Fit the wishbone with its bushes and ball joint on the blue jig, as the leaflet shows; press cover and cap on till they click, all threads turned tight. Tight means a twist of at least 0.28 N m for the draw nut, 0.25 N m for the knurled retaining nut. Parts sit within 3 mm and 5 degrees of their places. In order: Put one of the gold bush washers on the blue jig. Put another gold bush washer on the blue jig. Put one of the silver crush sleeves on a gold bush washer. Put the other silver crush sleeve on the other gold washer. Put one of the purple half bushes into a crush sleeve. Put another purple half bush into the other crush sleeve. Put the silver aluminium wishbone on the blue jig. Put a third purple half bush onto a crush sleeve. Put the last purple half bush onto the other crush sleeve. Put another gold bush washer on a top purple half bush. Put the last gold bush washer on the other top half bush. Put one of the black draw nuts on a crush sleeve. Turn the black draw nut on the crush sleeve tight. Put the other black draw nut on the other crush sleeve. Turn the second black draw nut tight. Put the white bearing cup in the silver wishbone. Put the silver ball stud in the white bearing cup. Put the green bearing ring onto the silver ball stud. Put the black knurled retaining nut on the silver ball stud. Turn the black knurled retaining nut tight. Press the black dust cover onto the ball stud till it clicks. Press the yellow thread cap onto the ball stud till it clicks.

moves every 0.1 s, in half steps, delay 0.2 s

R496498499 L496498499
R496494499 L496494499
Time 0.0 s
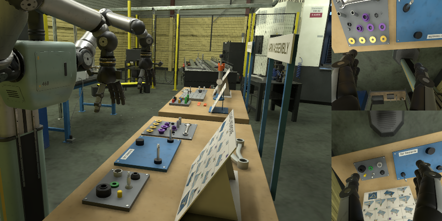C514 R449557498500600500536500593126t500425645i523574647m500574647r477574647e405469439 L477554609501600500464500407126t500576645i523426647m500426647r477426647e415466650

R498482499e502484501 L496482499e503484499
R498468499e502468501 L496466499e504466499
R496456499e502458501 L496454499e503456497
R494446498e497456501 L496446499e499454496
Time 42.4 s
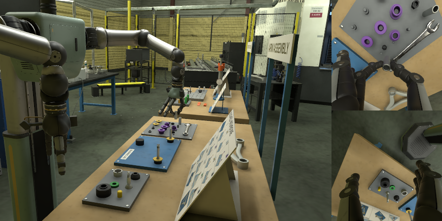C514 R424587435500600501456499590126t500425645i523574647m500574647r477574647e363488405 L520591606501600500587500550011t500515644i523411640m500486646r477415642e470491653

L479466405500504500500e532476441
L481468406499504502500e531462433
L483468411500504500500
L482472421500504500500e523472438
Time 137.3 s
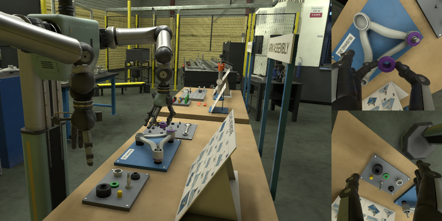C514 R439587451500600501454499589126t500425645i523574647m500574647r477574647e379488419 L501589543500600500588500548036t500527645i523421645m500474646r477416643e497487610

L497480397
L496482399499502497500
L495482402
L494482413
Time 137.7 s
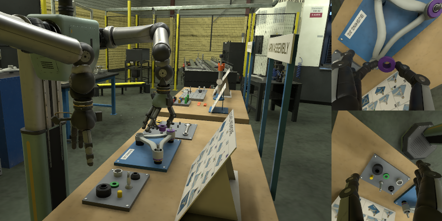C514 R439587451500600501454499589126t500425645i523574647m500574647r477574647e379488419 L501585520500600500588500547036t500527645i523421645m500474646r477416643e492487588

L495492437
L499504461
L499514485
L499516497
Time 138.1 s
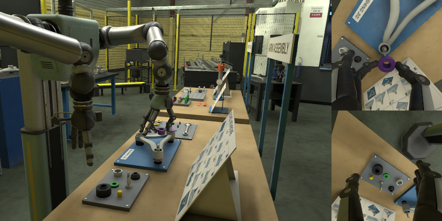C514 R439587451500600501454499589126t500425645i523574647m500574647r477574647e380488419 L500584505500600500588500547036t500527645i523421645m500474646r477416643e485488574

L499512502
hold
L497500501500502500500
hold
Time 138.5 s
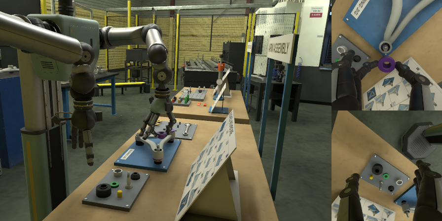C514 R439587451500600501454499589126t500425645i523574647m500574647r477574647e380488419 L500587504500600500588500547036t500527645i523421645m500474646r477416643e485490572

hold
hold
hold
hold
L498498506
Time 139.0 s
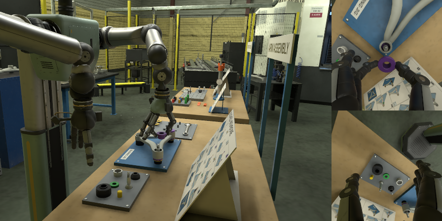C514 R439587451500600501454499589126t500425645i523574647m500574647r477574647e380488419 L500587504500600500589500546036t500527645i523421645m500474646r477416643e485490572

L497498508
hold
hold
hold
hold
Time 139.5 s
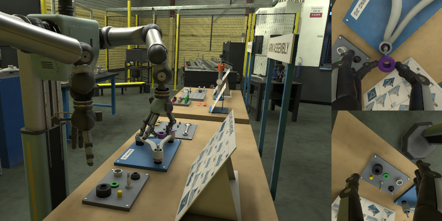C514 R439587451500600501454499589126t500425645i523574647m500574647r477574647e380488419 L500587504500600500589500546036t500527645i523421645m500474646r477416643e485490573

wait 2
L491514512
L485530518497500501500
L482536519
L486536516
L492532510e501516496
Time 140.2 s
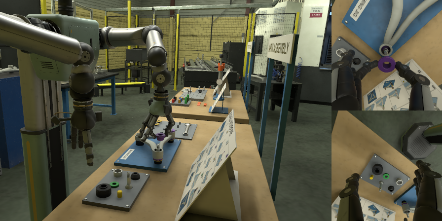C514 R439587451500600501454499589126t500425645i523574647m500574647r477574647e380488419 L498591506500600499589501546036t500527645i523421645m500474646r477416643e487493575

L496528505e495514492
L497516501
L497506501
L499500504
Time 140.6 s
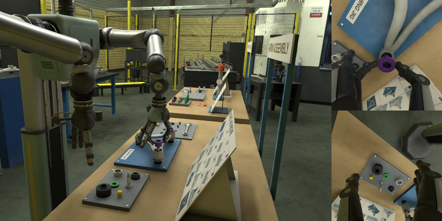C514 R439587451500600501454499589126t500425645i523574647m500574647r477574647e379488419 L497598507499600499589501546036t500527645i523421645m500474646r477416643e487496575

hold
hold
hold
hold
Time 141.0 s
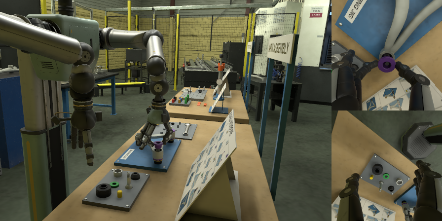C514 R439587451500600501454499589126t500425645i523574647m500574647r477574647e380488419 L497599507499600499589501546036t500527645i523421645m500474646r477416643e487496575

L499502504
L499506504
L499508504
L499508504
L499508502
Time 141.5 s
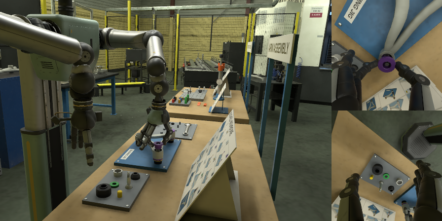C514 R439587451500600501454499589126t500425645i523574647m500574647r477574647e379488419 L497600507499600499589501546036t500527645i523421645m500474646r477416643e487497575

L497506501
L497506501
L499506504
hold
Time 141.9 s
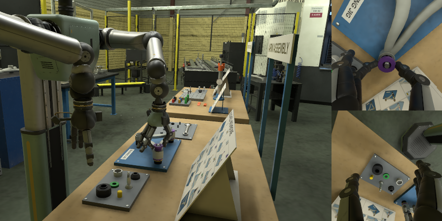C514 R439587451500600501454499589126t500425645i523574647m500574647r477574647e379488419 L497602507499600499589501546036t500527645i523421645m500474646r477416643e486498574

Lt500491497i500501500m500513497
hold
hold
L497508501
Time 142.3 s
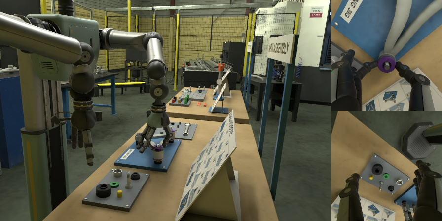C514 R439587451500600501454499589126t500425645i523574647m500574647r477574647e380488419 L497603507499600499589501546036t500527644i523422645m500474646r477416643e487499575

L497514501t500494499m500511498r500496498
L497510503t500498499m500504499r500499499
Lt500501500m500499500r500501500
Lr500501501
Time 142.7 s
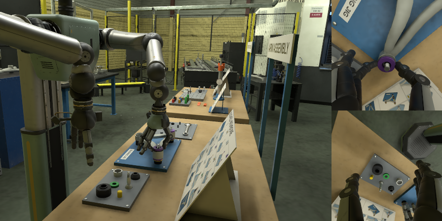C514 R439587451500600501454499589126t500425645i523574647m500574647r477574647e380488419 L497605507499600499589501546036t500527644i523422645m500473647r477415642e486500574

Lt500501500m500499500
Lt500501500m500499500
Lt500503500i500495498m500497500r500498499
Lt500505500m500495500r500497498
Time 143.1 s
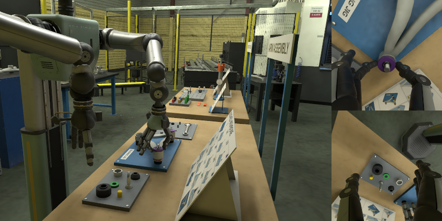C514 R439587451500600501454499589126t500425645i523574647m500574647r477574647e380488419 L497605507499600499589501546039t500529644i523422645m500472647r477415643e486500574

Lt500505500m500496500
Lt500503500i500496498m500498500r500497498
L499494504i500489493r500494496
L500476506t500501501i500487491r500489492
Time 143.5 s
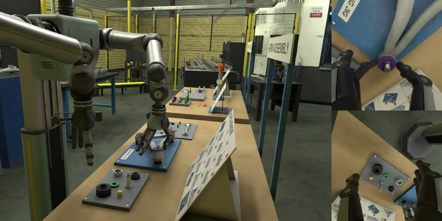C514 R439587451500600501454499589126t500425645i523574647m500574647r477574647e380488419 L496605507499600499589501546048t500533644i523418643m500467647r477415642e486500574

L500458513t500502501i500487491m500498500r500492494
L497458533t500503501i500490493r500488491
L495468556i500492494m500498500
L495486583t500502500
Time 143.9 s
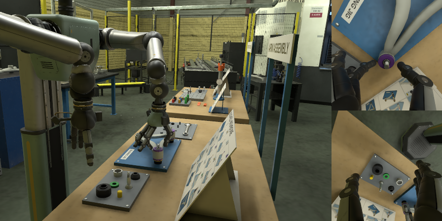C514 R439587451500600501454499589126t500425645i523574647m500574647r477574647e380488419 L497599509500600499589501546050t500535645i523404634m500467647r477408638e489496578

L495498602r500494494e534486589
L493504612r500496496e529490596
L491504612501500503500e523492596
L492506610r500498498e515494593
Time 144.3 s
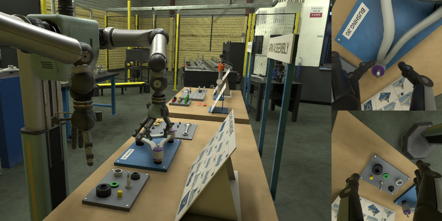C514 R439587451500600501454499589126t500425645i523574647m500574647r477574647e380487419 L496597527500600499589500546053t500537645i523398630m500466647r477401632e496492598

L492504610
L492502610
L491504612r500498498
L494504611r500495496
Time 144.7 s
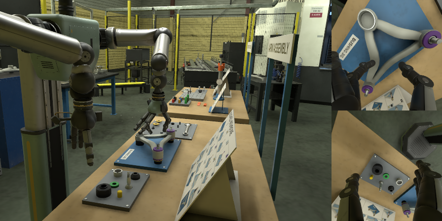C514 R439587451500600501454499589126t500425645i523574647m500574647r477574647e379488419 L495598551500600499589501546054t500537645i523398630m500466647r477402633e498491620

L494504611
L493504608e478492596
L493504608
L492504610r500498498
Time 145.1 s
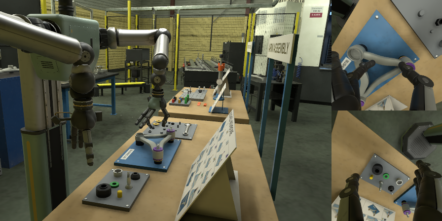C514 R439587451500600501454499589126t500425645i523574647m500574647r477574647e379488419 L495599575500600499589500546054t500537645i523398630m500466647r477400631e495490642

L492504610e452514602
Re504500499 L493504608e442524602
L492504610r500497498e437518598
L492504610
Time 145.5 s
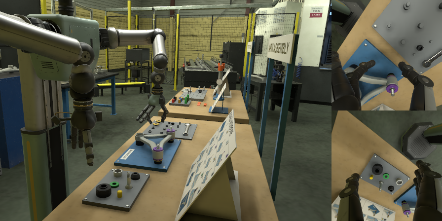C514 R439588451500600501454499589126t500425645i523574647m500574647r477574647e379488419 L494601598500600499589500546054t500537645i523398630m500466647r477399631e484493666

L493508608r500498498e422520586
L493506608e415522582
L492504604e414516567
L495510596502500501500
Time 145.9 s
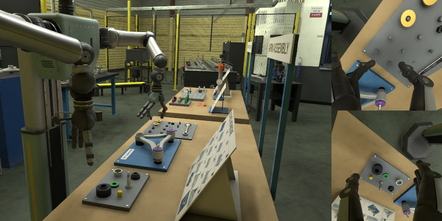C514 R439588451500600501454499589126t500425645i523574647m500574647r477574647e379488419 L493602623500600499589500546054t500537645i523398630m500466647r477397629e467496686

L494522587
L495534562
L498540535
L498540516500500500500
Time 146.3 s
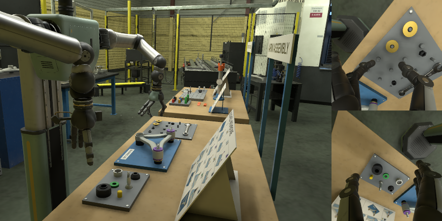C514 R439587451500600501454499589126t500425645i523574647m500574647r477574647e380488419 L492606643500600500589500546054t500537645i523398630m500466647r477397629e453499695

L498534506
L497522503
L497510501
hold
